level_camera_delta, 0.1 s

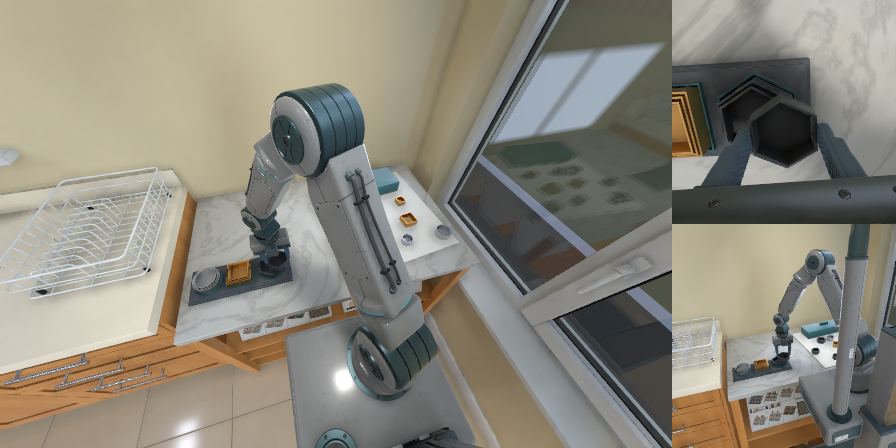R -199 653 392, 0 100 1, 96 0 29, 62. Base. Head -15 51. Camera 735, 0 77 64, 100 0 0

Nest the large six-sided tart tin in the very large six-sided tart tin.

R485485497500501500494 B500500500 E500500
